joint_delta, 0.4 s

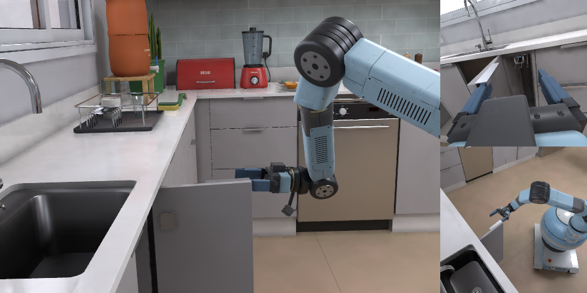R joints 73 59 -34 110 -45 -108 31, 241 -719 879, 80 -60 9, -60 -80 0, 94. Camera 1144 133 1269, -68 -70 -23, -71 70 -3

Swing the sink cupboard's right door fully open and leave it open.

R544495539458442520495500
